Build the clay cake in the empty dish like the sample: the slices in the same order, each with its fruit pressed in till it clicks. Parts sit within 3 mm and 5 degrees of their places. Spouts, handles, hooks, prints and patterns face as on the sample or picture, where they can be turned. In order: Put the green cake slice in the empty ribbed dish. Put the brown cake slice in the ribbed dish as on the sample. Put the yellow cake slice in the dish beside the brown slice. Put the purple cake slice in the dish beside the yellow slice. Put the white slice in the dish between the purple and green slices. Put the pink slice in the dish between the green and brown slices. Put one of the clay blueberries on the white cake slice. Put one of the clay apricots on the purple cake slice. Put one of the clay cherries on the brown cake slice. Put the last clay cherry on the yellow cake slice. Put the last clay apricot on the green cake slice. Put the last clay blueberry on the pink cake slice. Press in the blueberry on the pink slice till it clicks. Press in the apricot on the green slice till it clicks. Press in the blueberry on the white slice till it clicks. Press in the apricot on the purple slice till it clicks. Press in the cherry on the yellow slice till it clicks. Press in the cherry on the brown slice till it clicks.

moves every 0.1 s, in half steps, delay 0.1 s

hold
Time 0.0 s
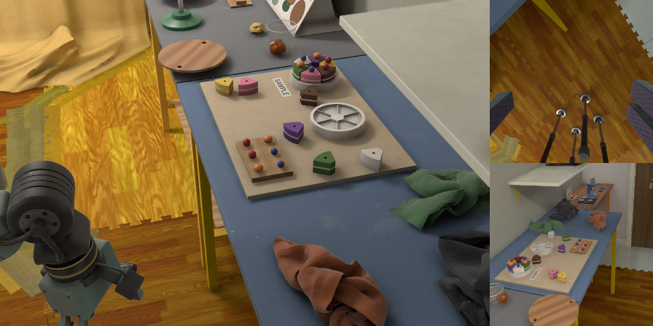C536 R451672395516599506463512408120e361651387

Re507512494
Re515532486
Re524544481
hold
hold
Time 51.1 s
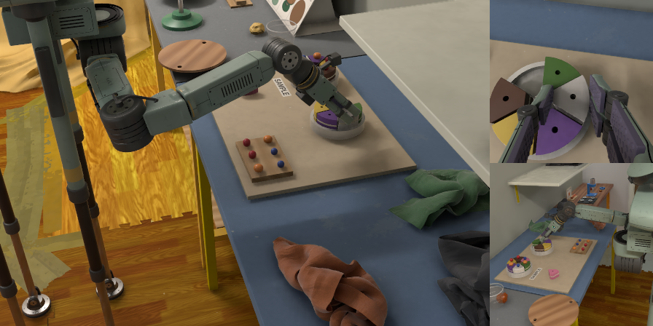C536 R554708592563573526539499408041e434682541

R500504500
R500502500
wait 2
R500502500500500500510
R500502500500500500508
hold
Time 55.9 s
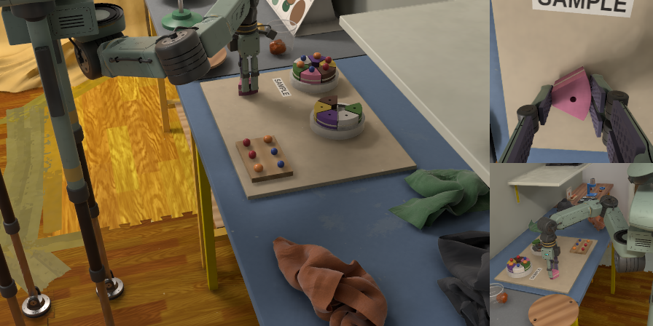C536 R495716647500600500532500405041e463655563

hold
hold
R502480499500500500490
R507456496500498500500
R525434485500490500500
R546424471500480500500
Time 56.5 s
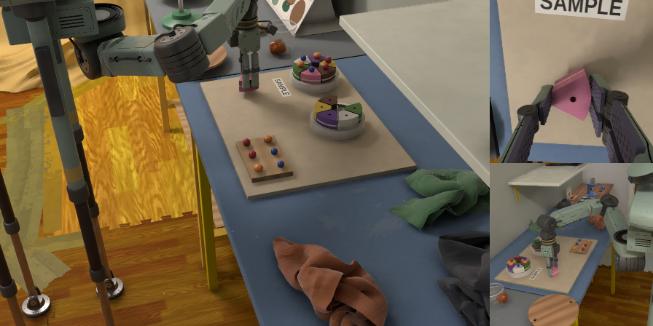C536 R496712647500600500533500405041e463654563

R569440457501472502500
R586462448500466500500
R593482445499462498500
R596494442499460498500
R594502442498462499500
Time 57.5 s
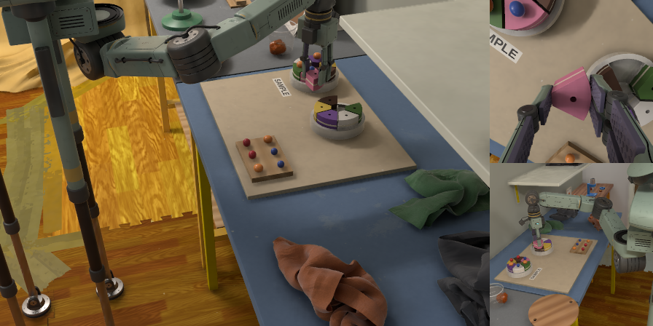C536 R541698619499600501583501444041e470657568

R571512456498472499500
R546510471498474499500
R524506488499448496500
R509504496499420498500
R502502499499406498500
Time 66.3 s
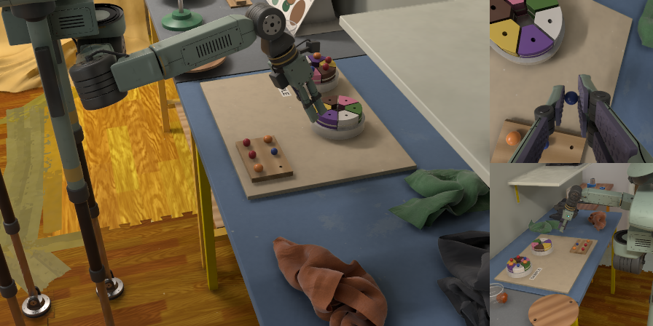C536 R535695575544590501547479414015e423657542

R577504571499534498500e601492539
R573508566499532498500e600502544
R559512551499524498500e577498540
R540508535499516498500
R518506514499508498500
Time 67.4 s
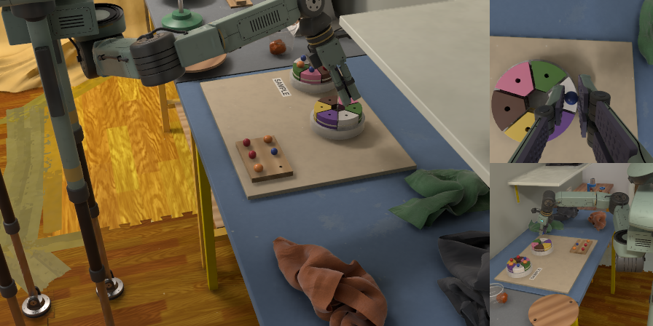C536 R555697593543589488520478405015e451652555

R500526500
R500522500
R500518500
R500514500
R500510500
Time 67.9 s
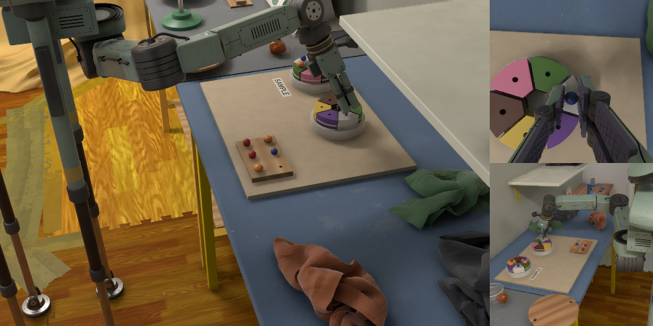C536 R555703593543589488520478405015e451655554

R500510500
hold
hold
hold
R500500500501502502510
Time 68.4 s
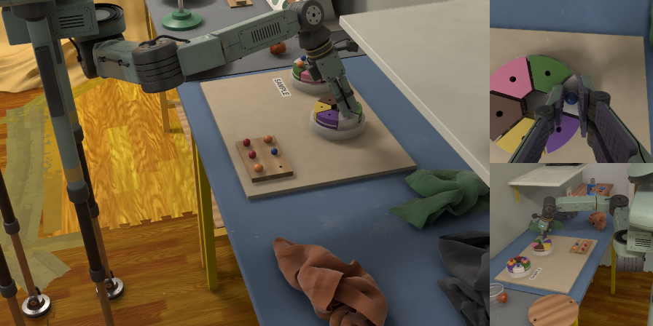C536 R555705593543589488520478405015e452656554

R500500500501502502507
R500500500500500500500
hold
R500490500
R500474500
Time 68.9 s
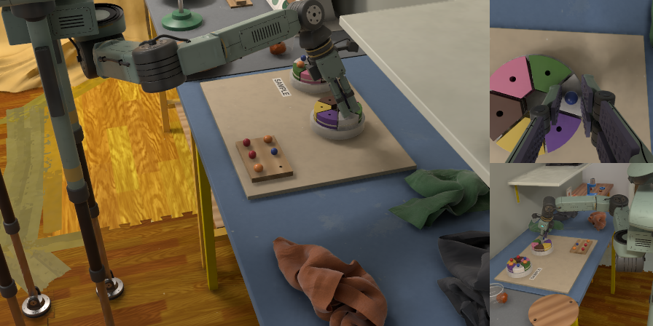C536 R555705593542590488519478404022e452656554

R487462491500504500508
R469460477501510498500
R449468462501516498500e454498475
R430484448501522498500e443518463
R421498442501526498500e428512463
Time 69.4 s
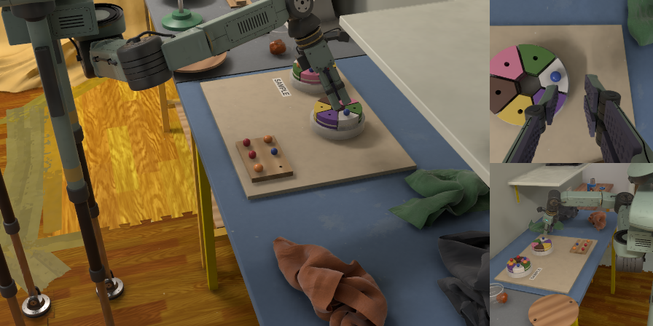C536 R547696587543589484510478403030e445653552

R416502439501528498500e422502469
R413500438499530498500
R418500439499528498500
R418506439501528498500
R415514438501528498500
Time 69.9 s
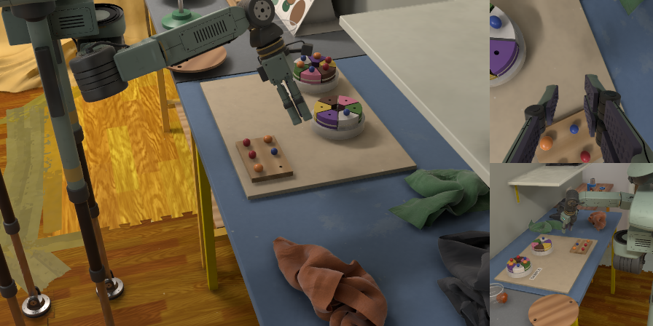C536 R524696570540588474483479404030e423654543

R418528441500526500500
R426546445500524500500
R438552454499522498500
R453546465499516498500
R472528480500510500500
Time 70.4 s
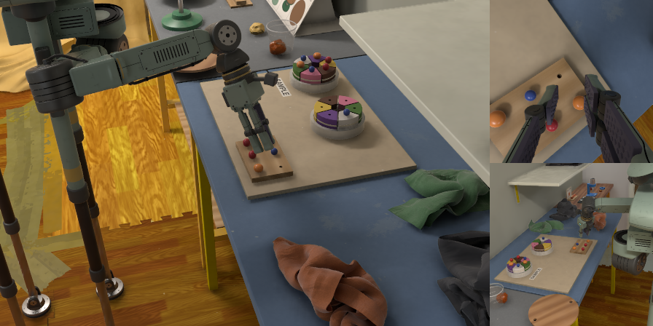C536 R504706556536587465462480410030e401658540

R490512492
hold
hold
hold
R501512496
R500526492
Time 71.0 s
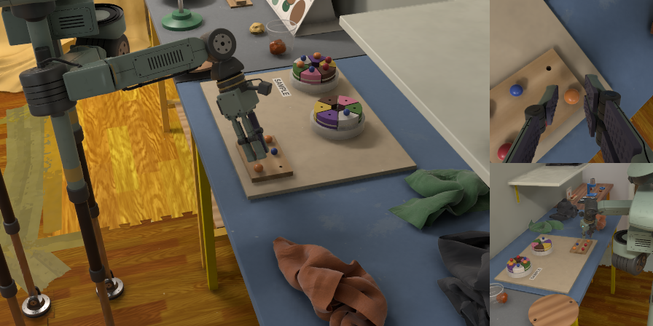C536 R502709554535587465459480411030e397660540

R500532492
R499526496
R498516499
R499508498
R499504498
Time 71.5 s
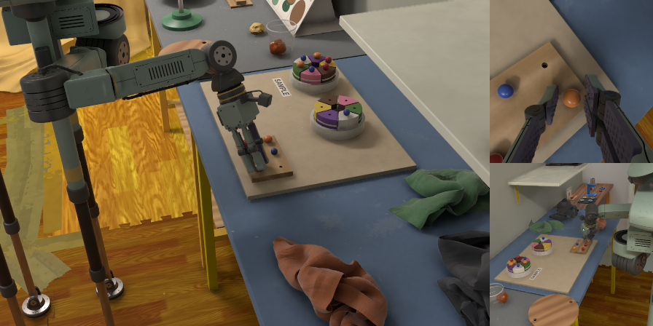C536 R502715552535587465459480411030e397663539

hold
hold
R500500500500500500470
hold
hold
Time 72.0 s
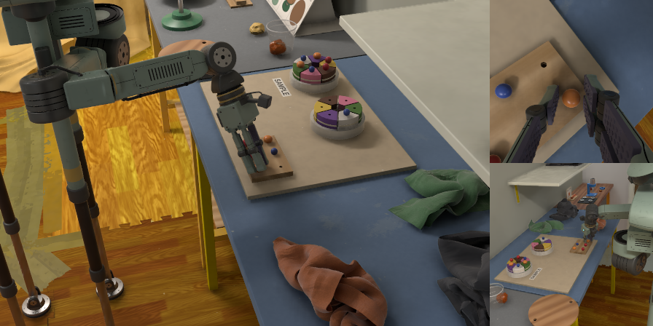C536 R501716552535587465459480411026e397663539

hold
hold
hold
hold
hold
R500484500
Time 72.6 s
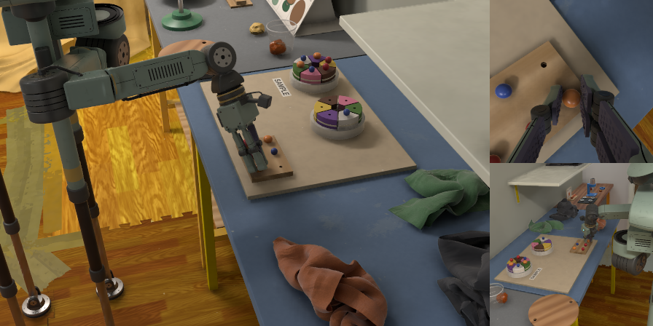C536 R502716552535587465459480411021e397663539

R503464503
R514442515
R528428528
R544430540
R555442554
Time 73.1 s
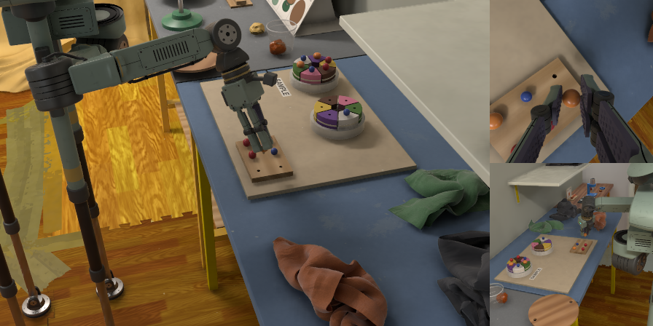C536 R506702556535587465459480411021e401657540

R566460561e591472515
R569476567e604504512
R572490568e605512516
R569498567e596498526
R570500569
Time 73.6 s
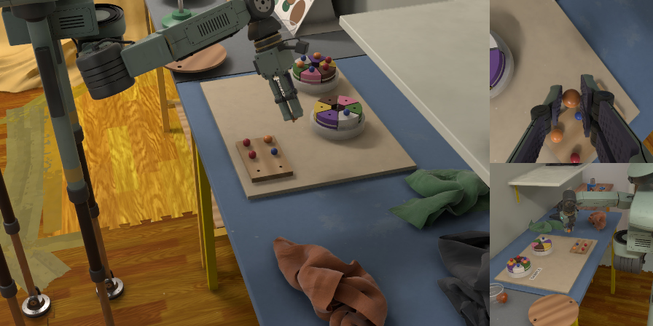C536 R524694574534587465459480411021e426653544

R570502569
R569506567
R566508563
R550508549
R530508529
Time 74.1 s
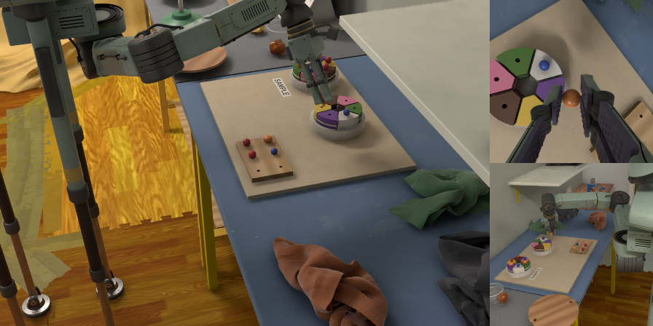C536 R543695592534587464459480411021e450650556

R514504513
hold
hold
hold
R501512498
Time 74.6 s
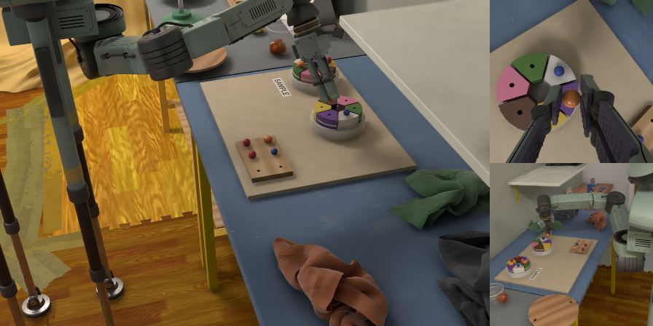C536 R545696594535587465459480411021e455651558

R501526498
R502530499
R500528500
R498522501
R499514498
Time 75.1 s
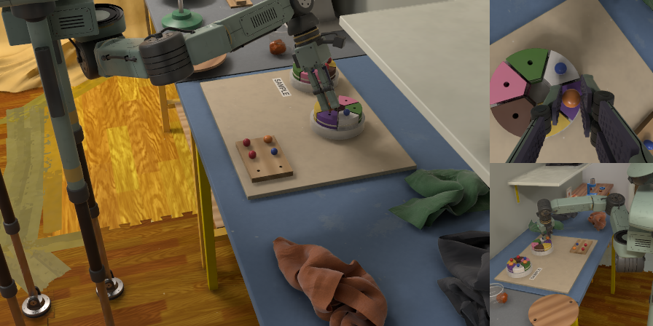C536 R546703594535587465459480411021e455653558

R500510500
R500510500
hold
R500502500
hold
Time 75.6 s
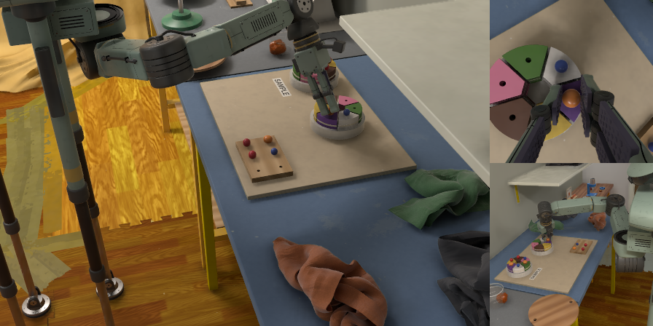C536 R546705594535587465459480411021e456655557

hold
R500500500500500500510
R500500500500500500508
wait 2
R500492500
R500476500
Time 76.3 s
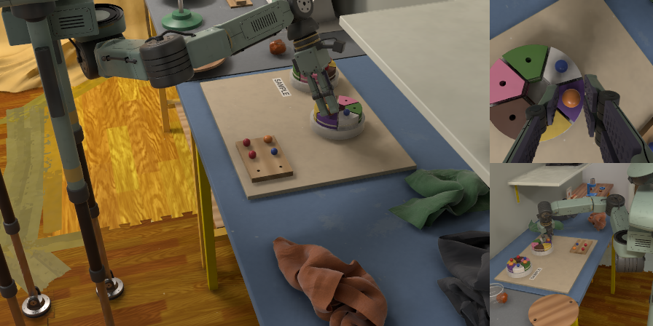C536 R546705594535587465459480411029e456655557

R489462497498502501496
R468454490498508501500
R444464484498514501500
R421480475498518499500
R407494471498522499500
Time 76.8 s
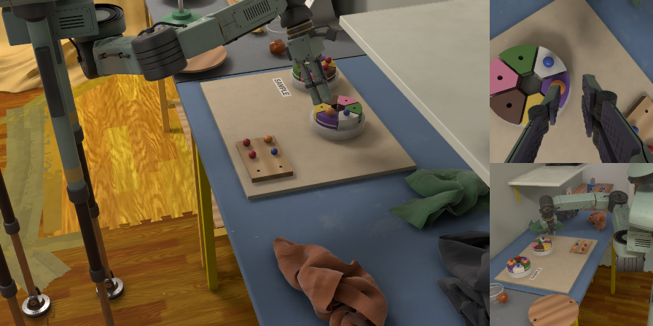C536 R539696592533586462454479414025e451649556

R405500469496524501500
R406508471497524503500e446494477
R407518471496524501500e446502477
R409532470496522501500
R414550473497522503500
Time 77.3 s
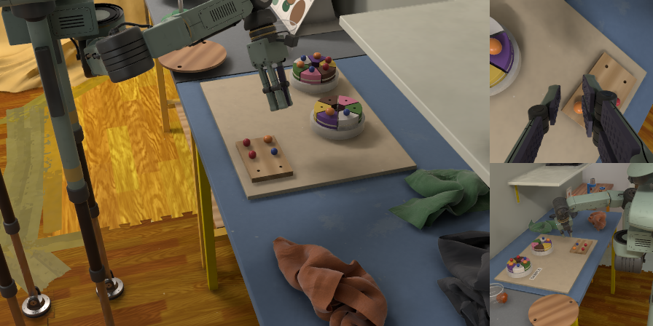C536 R514697584525585453437477426025e435647549

R428554478499518502500
R448544485499514502500
R469528492
hold
R498502499500502500500
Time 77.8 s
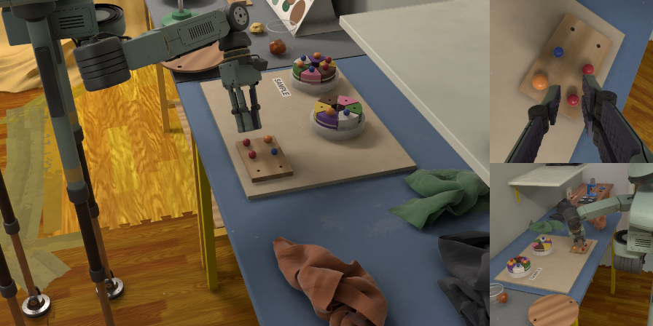C536 R497708579517584448428475435025e425649545

hold
hold
R497514497
R495528495
R495532495
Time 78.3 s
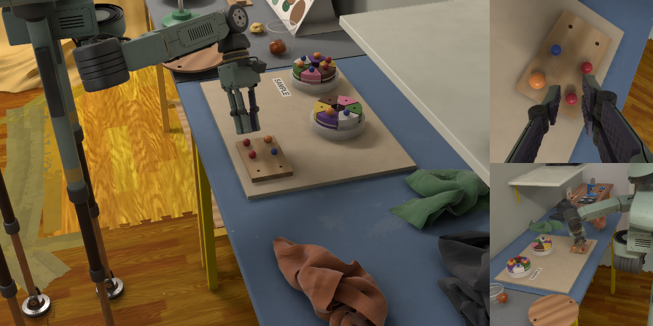C536 R496709579517584448427475436025e424650545

R495526495
R495518497
R498508499
hold
hold
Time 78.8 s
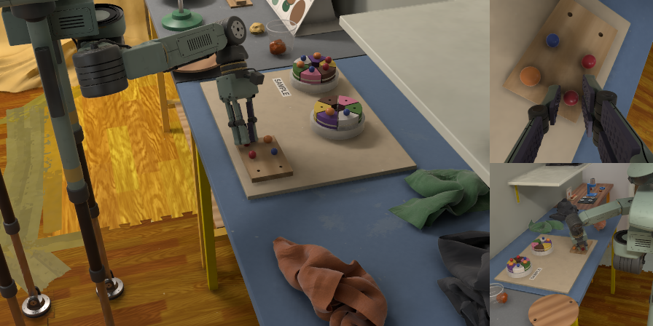C536 R495715578517584448427475436025e424652544

R500500500500500500475
hold
hold
hold
hold
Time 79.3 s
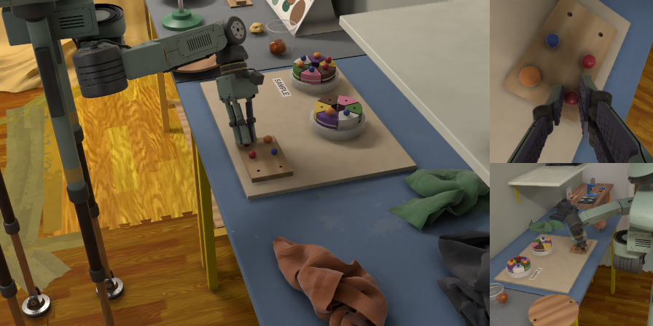C536 R495715578517584448427475436018e424652544

hold
hold
hold
R500484500
R505464503
R518440512500496500500
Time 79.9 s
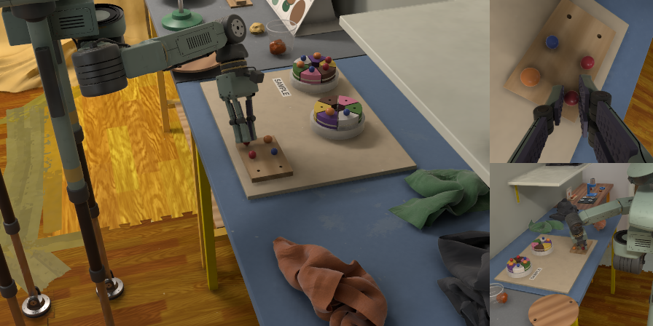C536 R495713578517584448427475436017e424652544

R535426522500492500500e524478514
R555430535500488500500e550490518
R570444546500484500500e567490526
R577466550500482500500e572490531
R582482553500480500500
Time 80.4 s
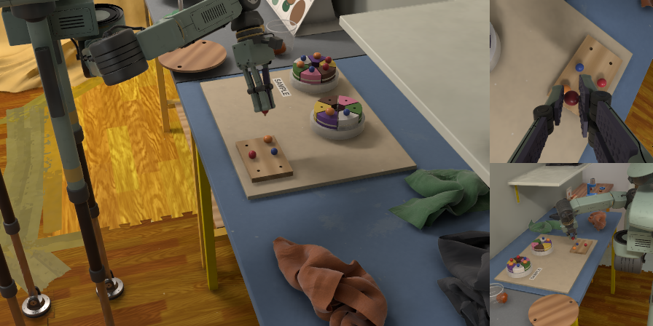C536 R509696586522584450434475429017e433647549

R585494554499480498500
R585500554499480498500e569508536
R585502554499480498500e571522535
R584504552499480498500e567522536
R582506553499480498500
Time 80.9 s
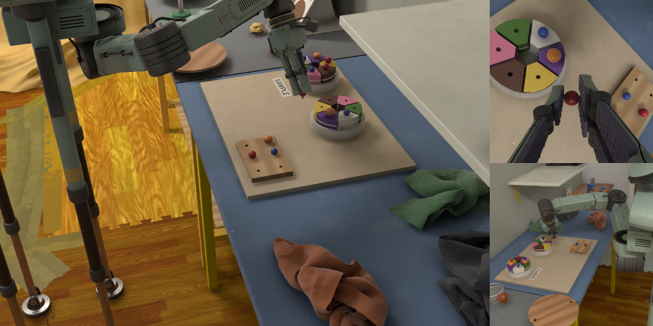C536 R532695601530584455449474418017e454648559

R577510550499480498500
R560510540501484498500
R538510525501490498500
R519506509
hold
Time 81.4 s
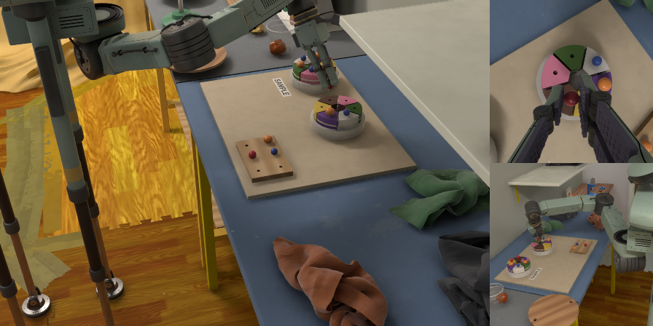C536 R548697612536584459460475412017e466651568

R500500500
hold
R500502500
R500514500
R498524501
R498526501
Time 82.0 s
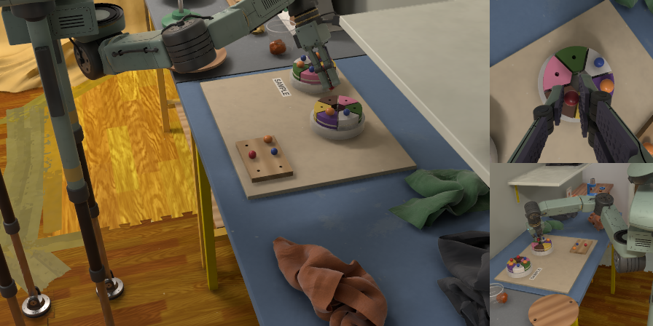C536 R548698612536584460460475412017e467652568

R500522500
R500518500
R500512500
R500510500
R500510500
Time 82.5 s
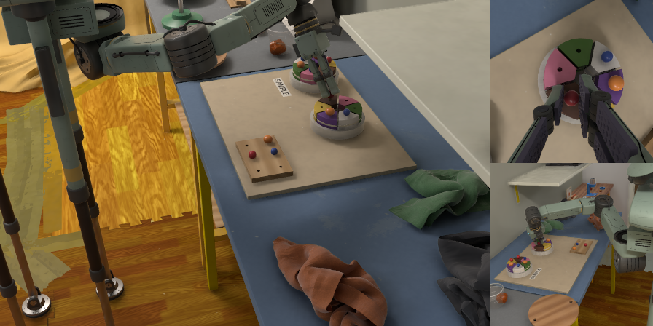C536 R548704612536584460460475412017e467654567

hold
hold
hold
R500500500500500500510
R500500500500500500507
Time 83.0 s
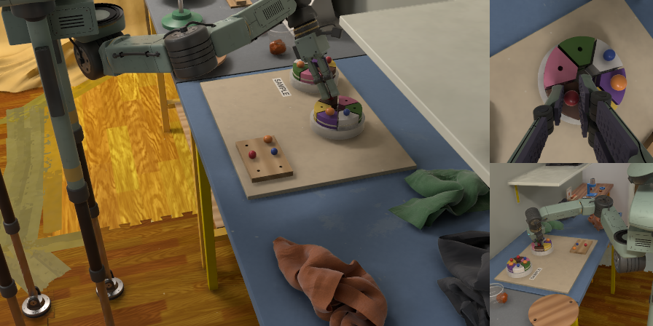C536 R548705612536584460460475412017e467655567

hold
hold
R499490498
R499472498
R489454490
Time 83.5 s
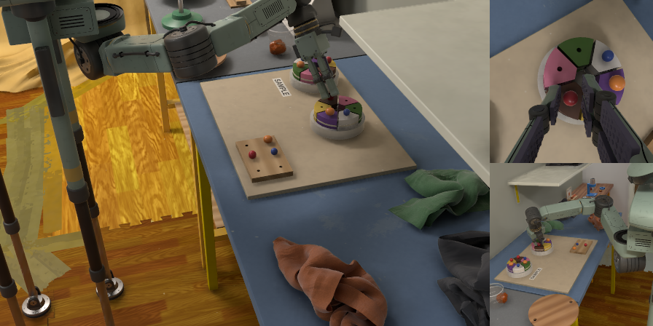C536 R548703612536584460460475412024e467654567

R471440475
R451446455
R434466437
R425488429
R420498426e412510440
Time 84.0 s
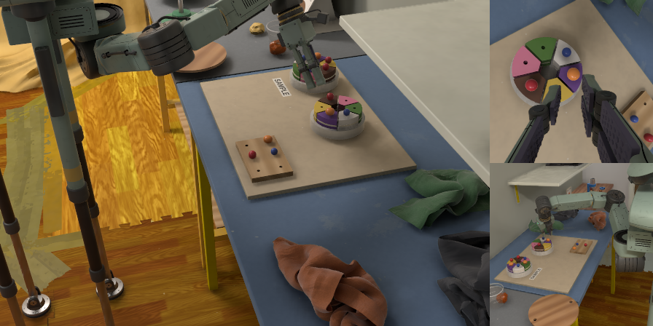C536 R536691601537584460460475412024e456648560

R421500428e409516443
R420504426e402518449
R423516427e401524456
R424536431e402536459
R432552437
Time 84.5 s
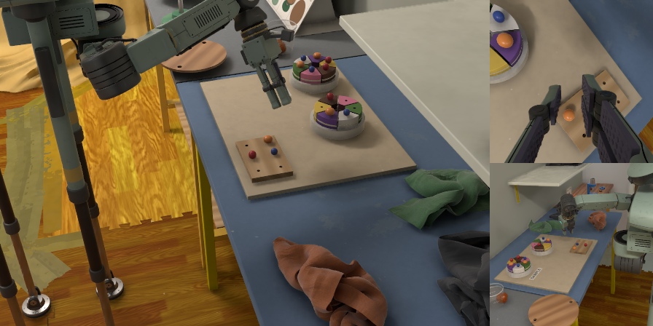C536 R514693581537584460460475412024e429653545

R437564440
R445562448
R459546463
R473530476
hold
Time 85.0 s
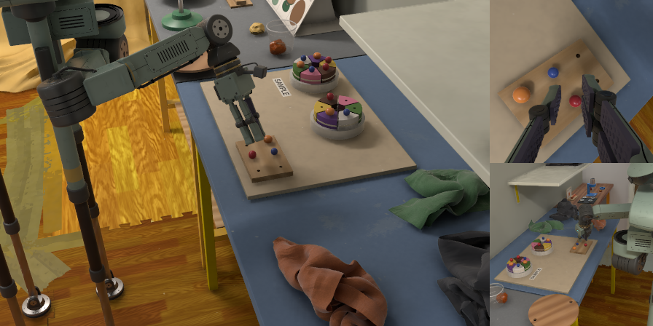C536 R500708568537584460460475412024e406664538

R498502499
hold
hold
R499514496
R498528492
R496530493
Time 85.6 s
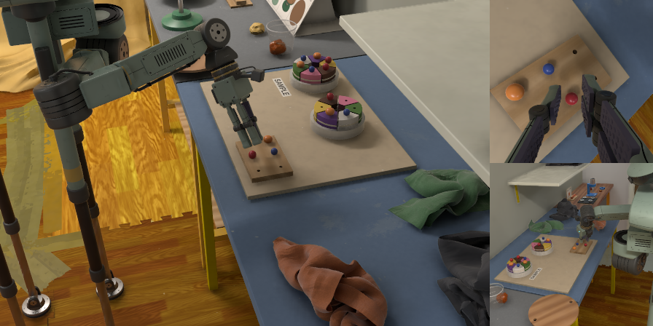C536 R499710567536584459460475412024e404666538

R497526495
R497518497
R499510498
hold
hold
